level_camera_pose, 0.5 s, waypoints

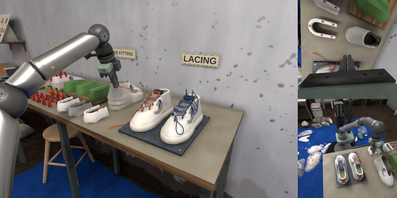R -147 226 762, 16 94 31, 22 -34 92, 3. Base. Camera 374, 0 36 93, 100 0 0
R463556441516594531522466592003 B500500500

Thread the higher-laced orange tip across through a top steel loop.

R456561442505597522493478597000
